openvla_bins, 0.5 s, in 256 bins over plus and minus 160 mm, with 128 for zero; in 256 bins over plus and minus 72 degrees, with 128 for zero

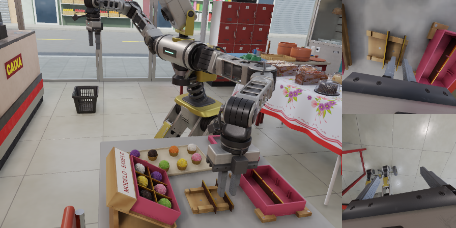R -396 -355 1381, -6 92 38, -51 -35 78, 110. L 138 188 660, -6 92 38, 97 -3 23, 20. Camera 455, 6 -92 -38

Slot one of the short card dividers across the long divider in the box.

128 128 128 128 128 128 255 127 136 131 128 128 128 28
